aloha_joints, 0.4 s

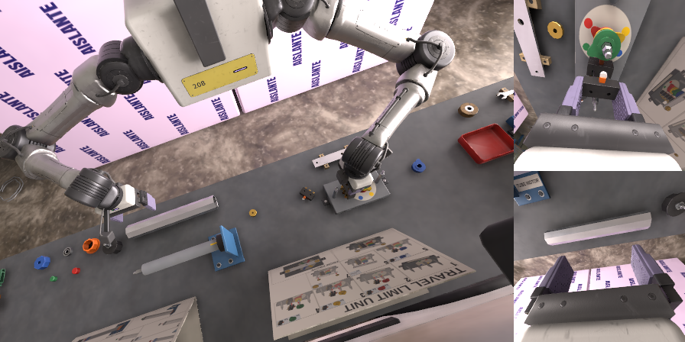R joints 5 76 -12 138 -104 96 -131, 315 -371 223, 0 0 -100, 0 -100 0, 94. L joints 51 56 -72 117 64 -86 149, 418 265 112, -1 0 -100, 100 0 -1, 48. Torso joints 446. Base. Camera 659 24 851, -46 -3 -89, 28 94 -18
[0.884, 0.974, -1.261, 2.044, 1.121, -1.502, 2.597, 0.51, 0.093, 1.322, -0.209, 2.401, -1.821, 1.679, -2.287, 1.00, 0.446, 0.000, 0.000, 0.000]

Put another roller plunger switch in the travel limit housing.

[0.870, 0.967, -1.267, 2.032, 1.104, -1.489, 2.596, 0.41, 0.092, 1.323, -0.209, 2.401, -1.821, 1.678, -2.287, 1.00, 0.446, 0.000, 0.000, 0.000]
